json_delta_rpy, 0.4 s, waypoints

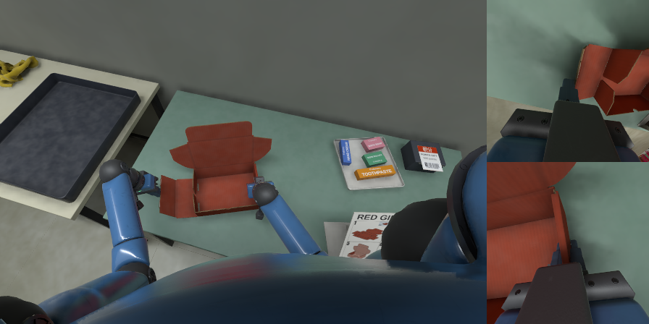R 446 -145 30, 52 -4 -86, -9 -100 0, 14. L 477 233 78, 4 -27 -96, -9 -96 27, 0. Base. Head -12 61. Camera 92 -13 904, 47 -10 -87, -21 -98 0

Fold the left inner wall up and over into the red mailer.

{"right": {"position": {"x": -5.9, "y": -2.1, "z": -14.0}, "rotation": {"roll": -0.3, "pitch": -1.5, "yaw": 0.1}, "grip": 0.11}, "left": {"position": {"x": 1.6, "y": -61.3, "z": 49.5}, "rotation": {"roll": 2.1, "pitch": -9.2, "yaw": 0.3}, "grip": 0.41}, "base": {"forward": -0.1, "left": 0.1, "turn_left": 0.0}}
